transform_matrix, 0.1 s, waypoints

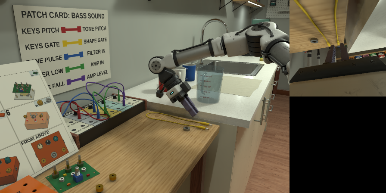R 618 -266 15, -66 -6 -75, 9 -100 0, 17. Base. Camera 339 546 342, 50 -81 -30, -85 -52 0
matrix: 0.750 0.090 -0.656 0.618 0.068 -0.996 -0.059 -0.266 -0.658 0.000 -0.753 0.015; gripper: 0.017
base: 0.000 0.000 0.000

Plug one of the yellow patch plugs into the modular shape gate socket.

matrix: 0.755 0.093 -0.649 0.599 0.069 -0.996 -0.063 -0.268 -0.652 0.003 -0.758 0.011; gripper: 0.022
